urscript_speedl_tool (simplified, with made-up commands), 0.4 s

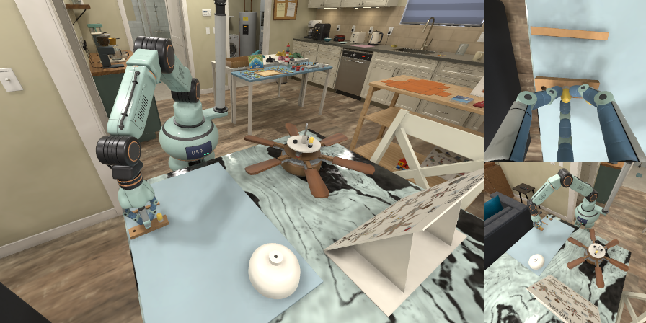R -299 529 446, 0 100 -1, 100 0 8, 14, tips 0 -14 147, 14 8 147, -13 8 147. Base. Camera 574, 0 57 82, 100 0 0

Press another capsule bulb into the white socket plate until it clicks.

speedl(in_tool([0.000, 0.000, 0.000, 0.00, 0.00, 0.00]), a=5)
rq_move(255)
set_thumb([0.000, 0.017, -0.013])
set_index([-0.024, -0.017, -0.018])
set_middle([0.027, -0.015, -0.020])
set_base([0.000, 0.000, 0.000])
